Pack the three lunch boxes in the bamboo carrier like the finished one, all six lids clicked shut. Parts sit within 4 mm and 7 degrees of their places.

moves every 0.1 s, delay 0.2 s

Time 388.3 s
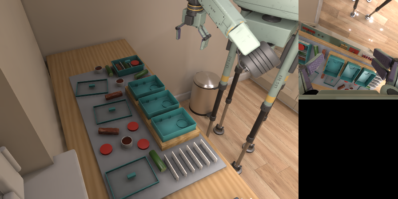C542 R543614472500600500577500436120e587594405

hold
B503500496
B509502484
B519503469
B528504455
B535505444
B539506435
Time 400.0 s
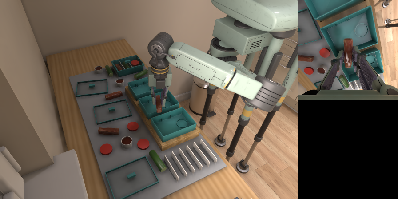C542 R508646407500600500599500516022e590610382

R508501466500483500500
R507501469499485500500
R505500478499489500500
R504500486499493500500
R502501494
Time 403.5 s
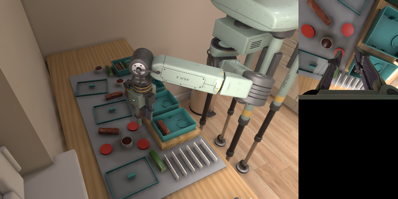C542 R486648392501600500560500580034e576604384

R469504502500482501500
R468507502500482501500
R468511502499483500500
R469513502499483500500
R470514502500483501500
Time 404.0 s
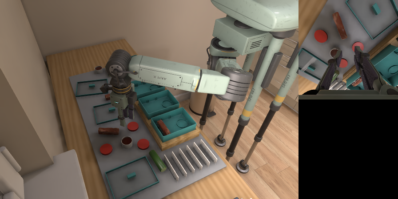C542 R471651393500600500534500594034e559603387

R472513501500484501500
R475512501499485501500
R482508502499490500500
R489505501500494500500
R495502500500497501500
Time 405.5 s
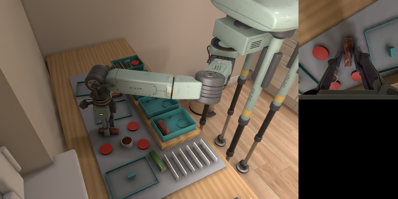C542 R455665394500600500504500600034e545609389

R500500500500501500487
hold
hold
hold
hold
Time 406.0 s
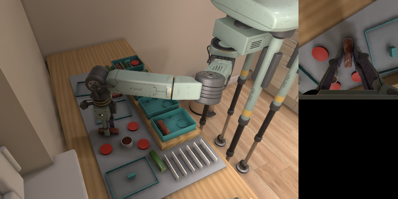C542 R455665394500600500505500600023e545610389

hold
R500500500500500500497
hold
hold
R501494501500501500500
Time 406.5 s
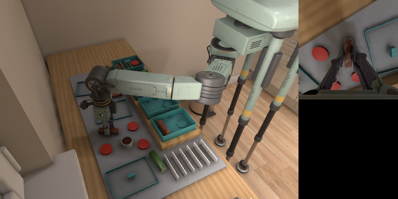C542 R455665394500600500505500600022e545610389

R504486502500502500500
R510474505500506500500
R515465509500511500500
R520463512500515500500
R523467514500517499500
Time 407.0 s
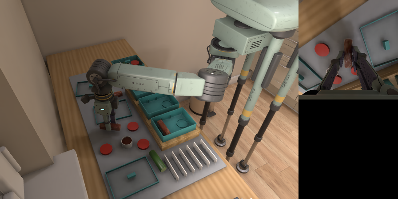C542 R459656396499600500514500599022e548605390

R525478515500518499500
R526488516500519499500
R526496515501519500500
R525499514501518500500
R525500515500518499500
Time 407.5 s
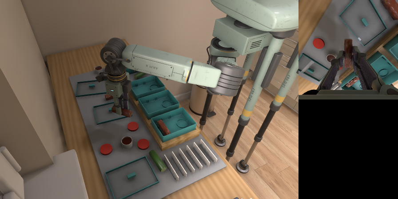C542 R473645405499600500549501587022e559600388

R525500516500519499500
R524500515501518499500
R525501515501518499500
R525501515500518500500e518504496
R525501515500518500500e518503497
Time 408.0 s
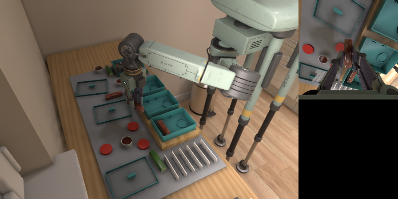C542 R485645412500600500573500568022e569602385

R523501514501517499500
R520501512501515499500
R514501508500511500500
R509500505500506500500
R504500503500503499500
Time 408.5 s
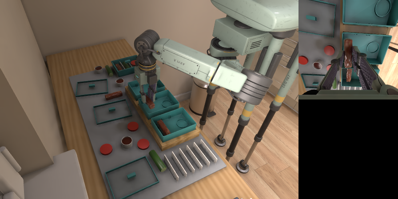C542 R497646419499600499590501544022e577605383

hold
R500500500
hold
R500501500
R500510500
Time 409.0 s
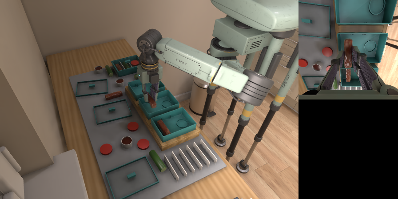C542 R497646419500600499591500542022e578605383

R500519501
R499524500
R500525501
R500520500
R500511500501500500504
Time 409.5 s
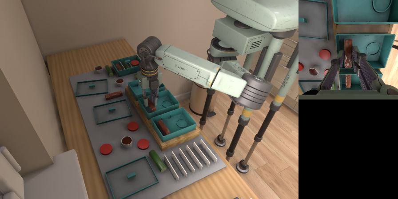C542 R497656420500600500591500542022e578609382

R500504500
R500501500
hold
hold
hold
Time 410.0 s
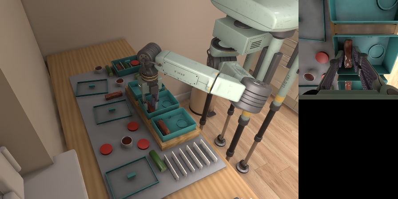C542 R497658420500600500591500542027e578611381

R500495500
R500488500500500500507
R500480500
R499476501500499500500
R496482503500495500500
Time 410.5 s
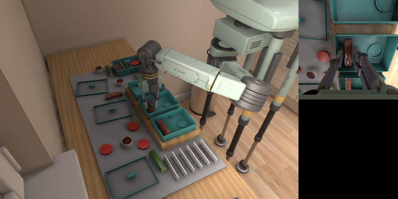C542 R497654420500600500591500542033e578609382

R492490505500492500500
R488497508500488500500
R485499510499484500500
R483500511499482500500
R482500512500482500500
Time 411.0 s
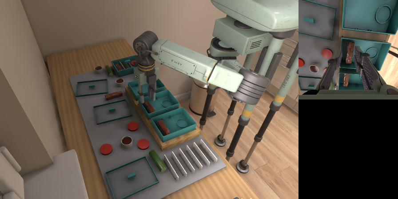C542 R492648423500600500580500560034e573603385

R482500512500482501500e481497504
R482500512500482501500e478504502
R483500512500482500500e479502503
R483500511500482500500
R482500512500482501500e481499506
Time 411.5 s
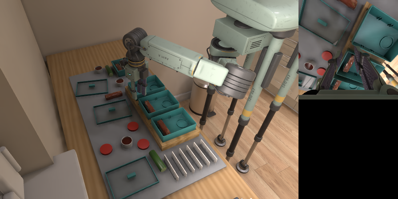C542 R483648429500600500558500581034e562601387

R482500512500482501500e478506504
R482500512500482500500e479504505
R482500512500482500500e481497508
R483500512500482500500e481501507
R483500512500482501500e479507506
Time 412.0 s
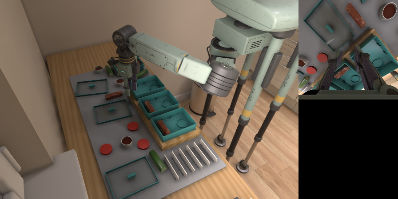C542 R473648435500600500528500596034e551600391

R483501511500482501500e481504507
R482500511500482500500
R483501512500482500500
R482504512500482500500
R482510512500482501500e482506508
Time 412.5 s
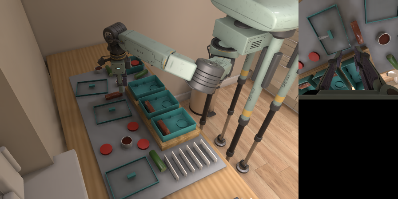C542 R463649443500600500491500600034e540601396

R483515511500483501500e480516505
R484518511500484500500e482514505
R486517509500486500500e486507506
R490513507500489501500e490504505
R494508504500493501500
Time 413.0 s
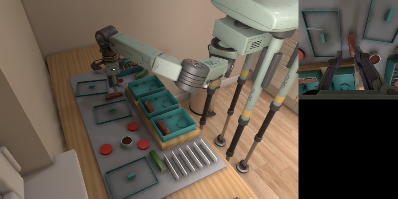C542 R455656448501600500464500593034e531605400

hold
R499501501
hold
hold
R501505501500501500500
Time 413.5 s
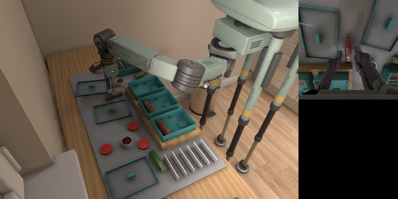C542 R454658449500600500458500591034e529606400

R501511501
R500515500
R500515500
R500511500
R500507500
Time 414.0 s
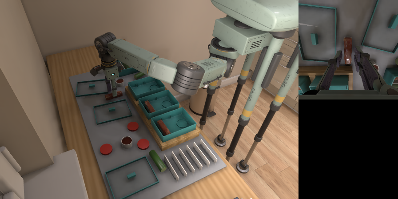C542 R454664449500600500459500591034e529608399

R500503500
hold
R500500500500501500487
hold
R500500500500500500500
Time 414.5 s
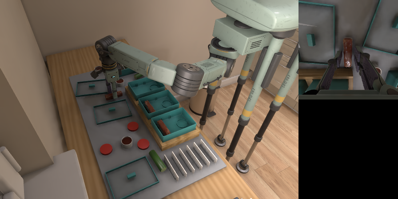C542 R454666449500600500460500592031e529609399

hold
hold
hold
R500494500500500500497
R501486500
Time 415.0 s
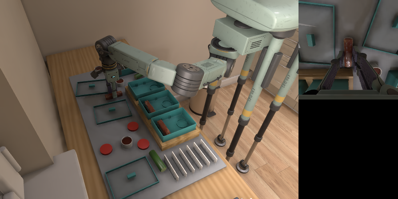C542 R454666449500600500459500591023e529609399

R502475500500503500500
R504465500500507500500
R507463500500511500500
R510466500500514500500
R512477499500517500500
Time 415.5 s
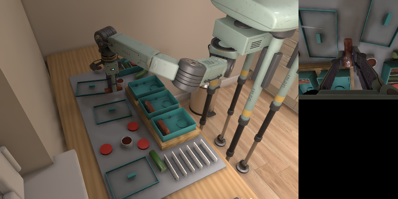C542 R456650449499600500470500596022e531603400

R512487499500518499500
R512496500500518499500
R512500500500518500500
R512500500500519500500
R512500499500518500500
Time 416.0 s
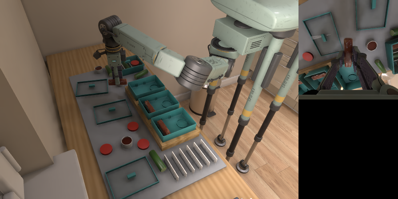C542 R462645449500600500500500600022e535603398

R512500499500518500500
R513500499500518500500
R512500500500518499500
R512500500500518499500
R512500500500518500500
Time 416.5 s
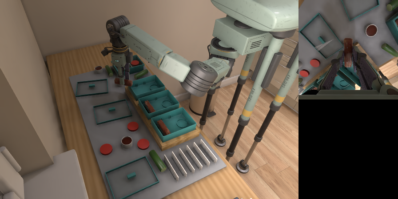C542 R469645449500600500534500594022e538606395

R512500500500518500500
R512500499500518500500
R512501499500518499500
R512501500500518499500e507501496
R512501500500518500500e511494497
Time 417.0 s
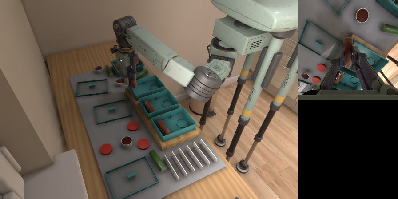C542 R476645448500600500566500575022e541609392

R512500500500518500500e511496496
R512500500500518500500
R512501499500517499500
R510500499500515499500e508499497
R507500500500511500500e509492499
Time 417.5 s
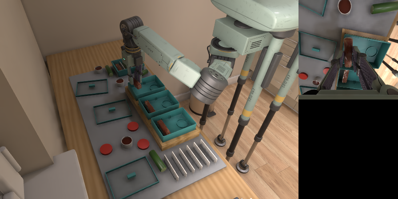C542 R482646448500600500586500550022e546609389

R504500500500506500500e508491500
R502500500500503500500e504495500
Re501499500
hold
hold
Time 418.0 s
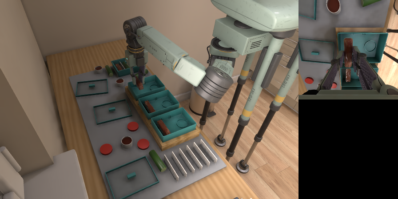C542 R484646448500600500590500543022e549606389

R500510500
R500520501
R500525501
R500524500
R500519500
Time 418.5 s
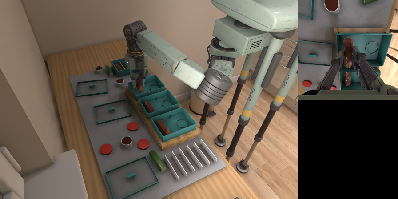C542 R484653448500600500590500543022e548609388

R500512499500500500504
hold
R500501500
hold
hold
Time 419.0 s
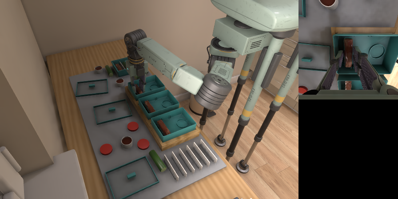C542 R484658448500600500590500543027e548612387

hold
R500494500
R500487500
R500479500
R499476502500500500505
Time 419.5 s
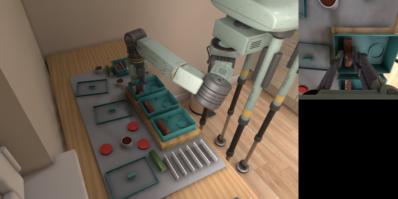C542 R484656448500600500590500543027e548611387

R493482508
R486491517500501500500
R477498528
R469500537500501500500
R465500542
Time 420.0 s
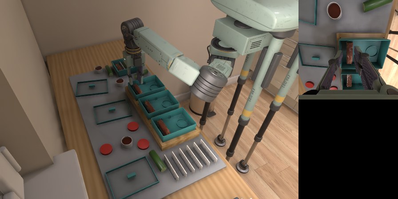C542 R476648457500600500591500542032e541606393

R464501544500501500500
R464504544
R464507544500501501500
R464510543
R464512544501501501500
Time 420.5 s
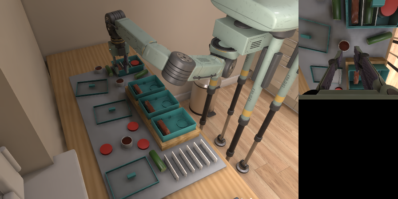C542 R459650478501600499591499541032e518604412

R465514541501501501500
R470513536500501501500
R478509527
R485506517
R493503507
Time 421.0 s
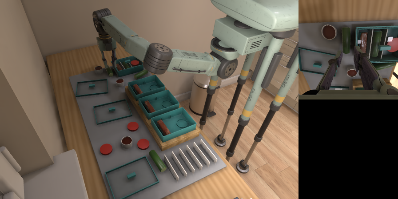C542 R443656498501600499592499539032e503608433

hold
hold
R499503500
R498507501
R498512501
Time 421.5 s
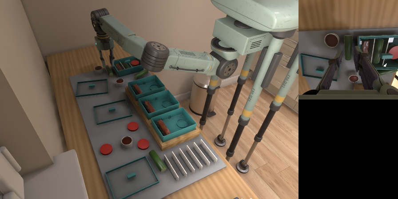C542 R441657500500600500592500539032e502608435

R499515501
R500518500
R501519500
R500514500
R500509500
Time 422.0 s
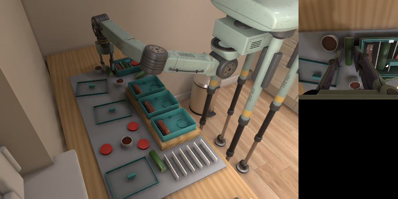C542 R441666500500600500592500539031e501612434

hold
hold
hold
R500500500500501500491
hold
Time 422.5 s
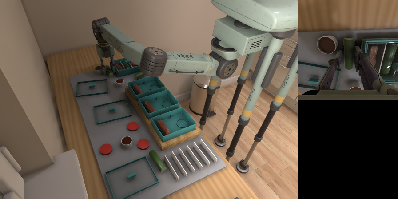C542 R441667500500600500592500539031e501613433

hold
hold
hold
hold
hold
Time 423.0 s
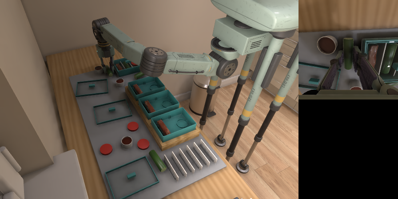C542 R441667500500600500592500538025e501613433

hold
R500493500
R500485500
R502473499
R504464497
